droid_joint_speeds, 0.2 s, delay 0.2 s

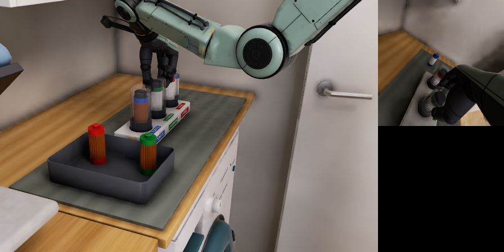R joints -8 32 74 -38 -101 78, 704 -35 145, 0 0 -100, 19 -98 0, 47, tips 18 22 149, 30 88 150, 8 87 150, -14 51 67. Torso joints 825. Camera -35 692 474, 59 -70 -41, -75 -66 4

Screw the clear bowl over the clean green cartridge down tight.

[0.00, 0.07, -0.12, -0.01, -0.06, 0.14, 0.73, 0.000, 0.000, 0.000, 0.000, 0.000, 0.000, 0.000, 0.000, 0.000, 0.000, 0.000, 0.000, 0.000]
